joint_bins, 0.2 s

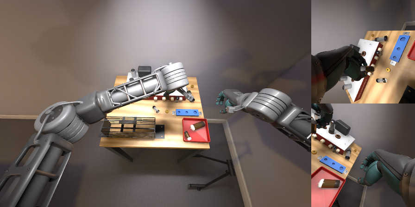R joints 54 72 -55 125 53 -73 53, 509 -291 157, 0 1 -100, 100 -2 0, 29, tips 15 25 124, 24 69 125, 6 69 125, -10 40 66. L joints 78 9 -77 83 45 -89 36, 584 -45 155, 0 34 -94, -89 44 16, 11, tips 14 -35 123, 26 -62 125, 7 -59 124, -10 -43 56. Torso joints 401. Head 1 59. Camera 228 1 649, 51 1 -86, 2 -100 0

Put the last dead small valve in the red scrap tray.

128 128 128 128 128 128 128 77 128 128 128 128 128 128 128 128 128 128 128 128 115 133 141 137 146 148 113 0 128 128 128 128 128 128 128 128 128 128 128 128 128 128 128
